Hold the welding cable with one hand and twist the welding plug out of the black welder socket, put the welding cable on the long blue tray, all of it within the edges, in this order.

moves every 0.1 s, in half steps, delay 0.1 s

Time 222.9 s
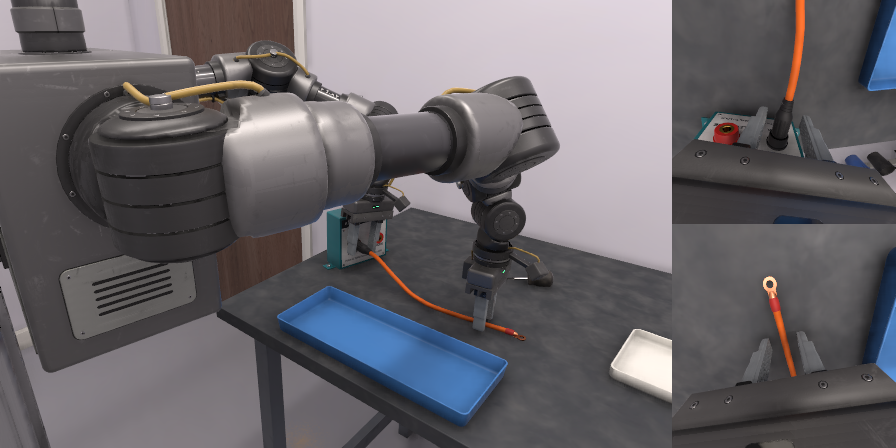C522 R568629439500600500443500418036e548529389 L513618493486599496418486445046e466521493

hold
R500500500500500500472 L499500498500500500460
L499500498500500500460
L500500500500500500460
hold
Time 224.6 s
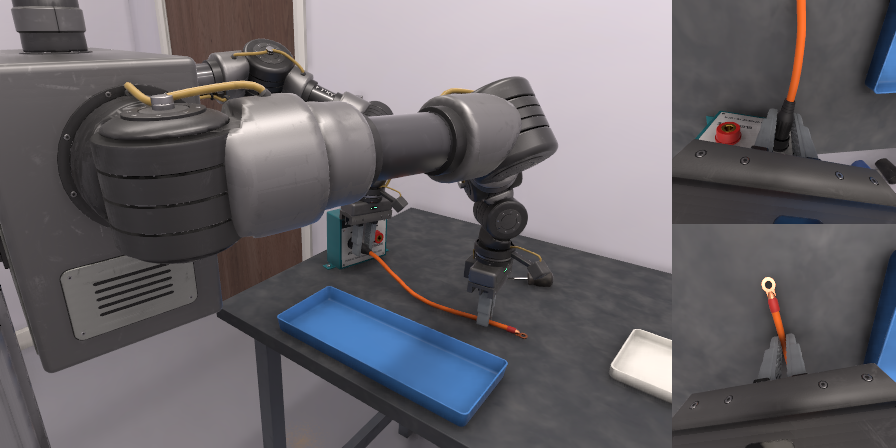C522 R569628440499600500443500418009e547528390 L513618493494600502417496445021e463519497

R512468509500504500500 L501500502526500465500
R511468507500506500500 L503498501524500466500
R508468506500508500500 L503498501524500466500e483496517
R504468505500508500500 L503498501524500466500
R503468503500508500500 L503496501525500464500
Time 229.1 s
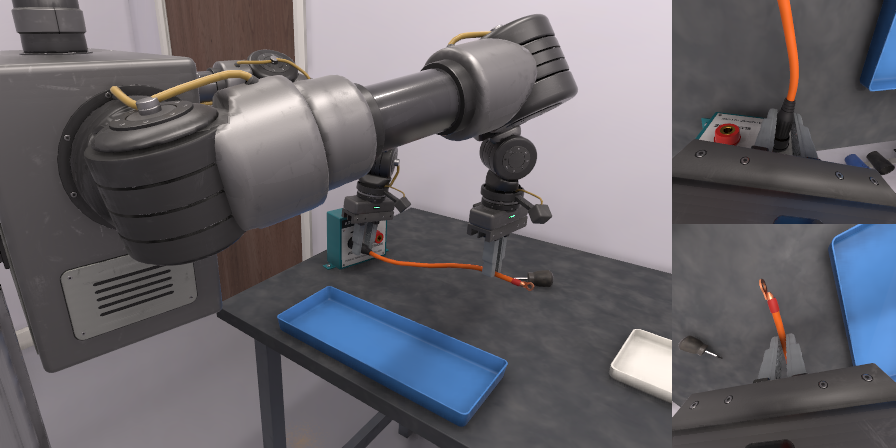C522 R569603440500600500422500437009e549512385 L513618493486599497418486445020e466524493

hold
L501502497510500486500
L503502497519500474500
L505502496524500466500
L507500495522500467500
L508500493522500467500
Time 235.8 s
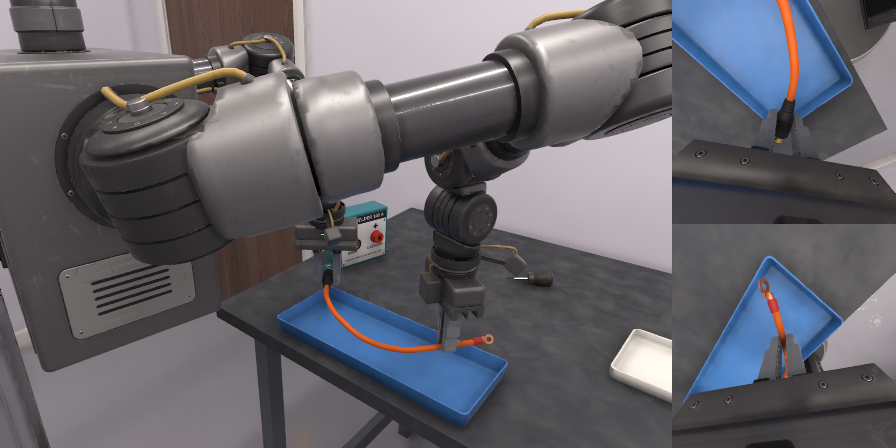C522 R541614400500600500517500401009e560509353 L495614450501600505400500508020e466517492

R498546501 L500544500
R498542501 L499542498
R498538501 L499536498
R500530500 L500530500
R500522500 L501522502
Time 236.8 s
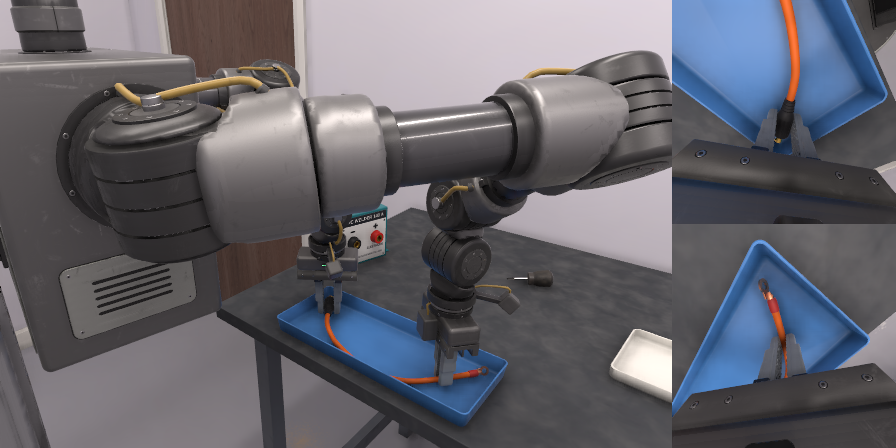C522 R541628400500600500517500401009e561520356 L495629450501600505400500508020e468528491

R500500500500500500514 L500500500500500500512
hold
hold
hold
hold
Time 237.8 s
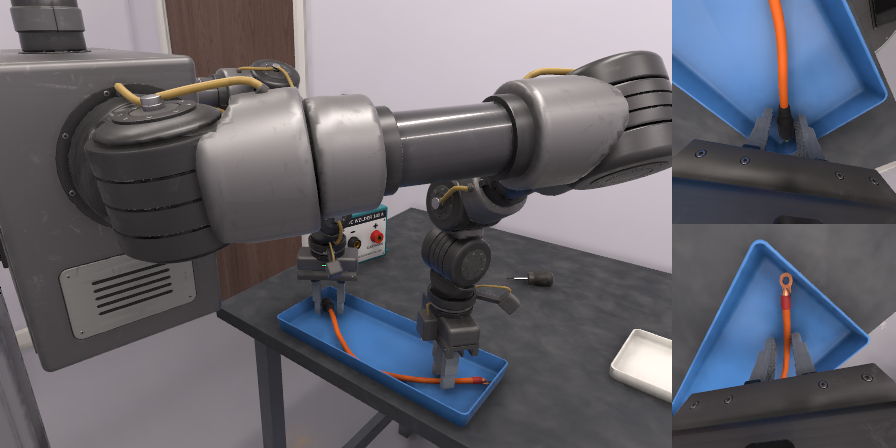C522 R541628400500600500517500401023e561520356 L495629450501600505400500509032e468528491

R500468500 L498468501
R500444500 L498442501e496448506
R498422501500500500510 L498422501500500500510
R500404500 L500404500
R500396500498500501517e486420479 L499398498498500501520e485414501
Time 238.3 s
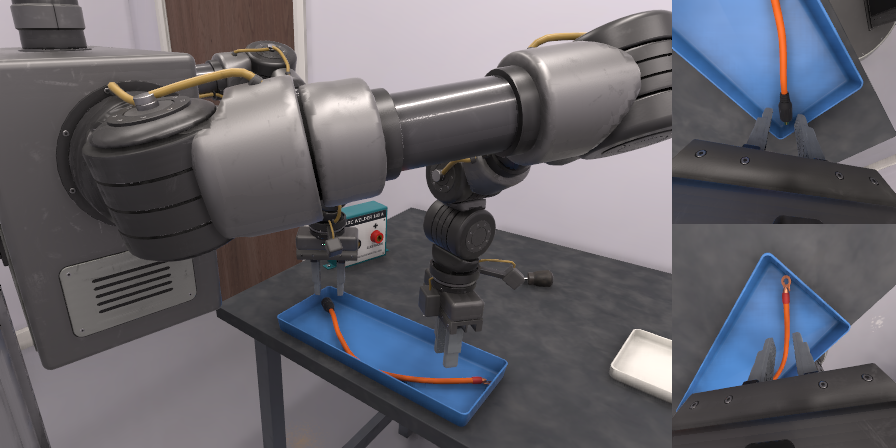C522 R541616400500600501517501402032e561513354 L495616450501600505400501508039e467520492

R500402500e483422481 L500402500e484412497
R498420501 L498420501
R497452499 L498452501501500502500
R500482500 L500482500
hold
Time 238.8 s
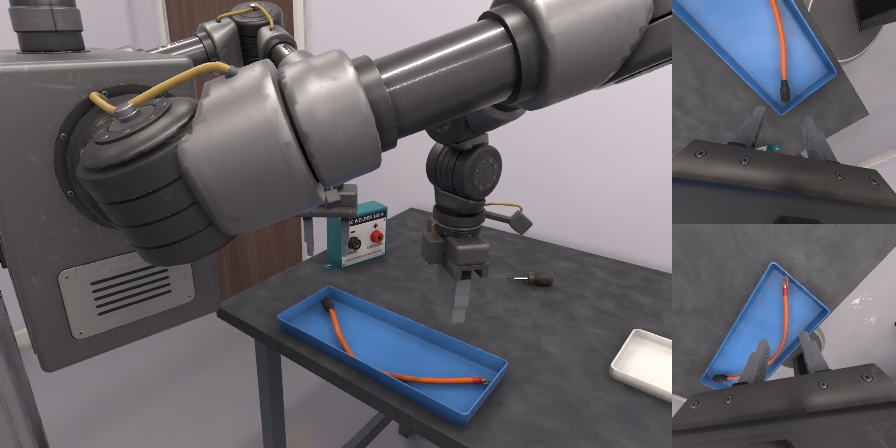C522 R541597400500600500517500402042e557497349 L495597450501600505400500508052e463502492

hold
R500500500
hold
hold
hold
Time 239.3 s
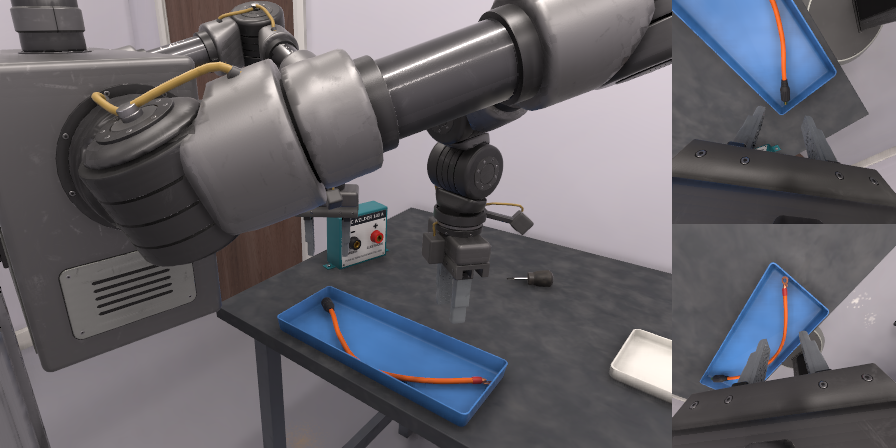C522 R541597400500600500517500402042e557497350 L495597450500600505400500509052e463502492

hold
hold
hold
hold
hold
hold
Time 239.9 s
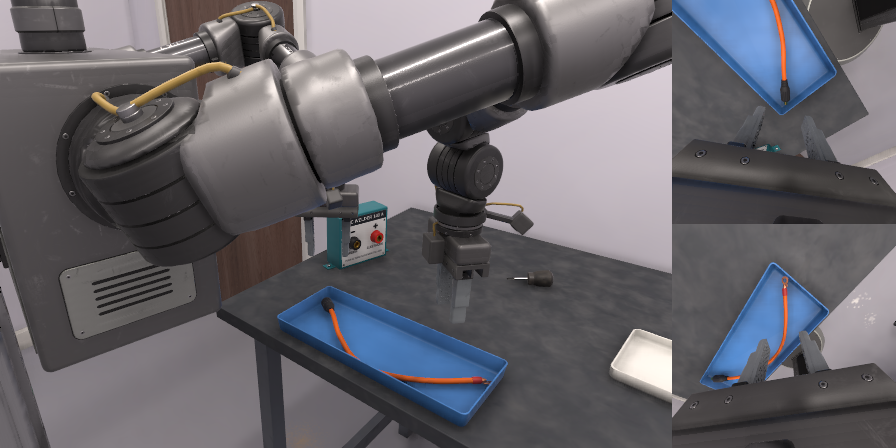C522 R541597400500600500517500402042e557497350 L495597450500600505400500509052e463502492

hold
hold
hold
hold
hold
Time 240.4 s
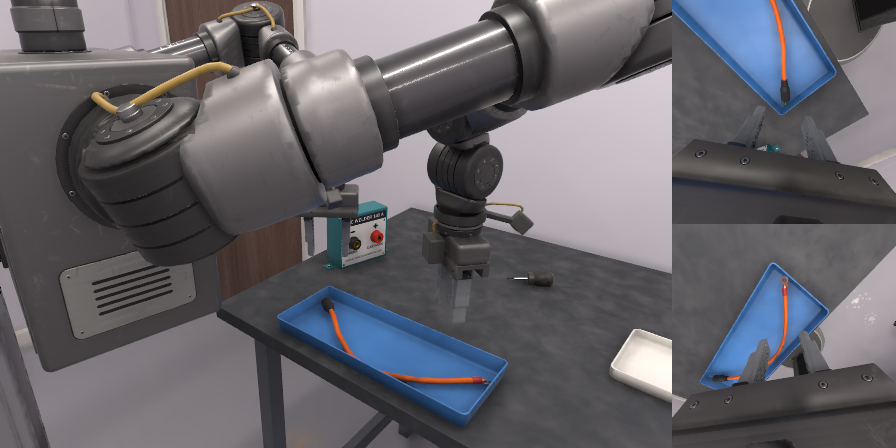C522 R541597400500600500517500402042e557497350 L495597450500600505400500509052e463502492

done
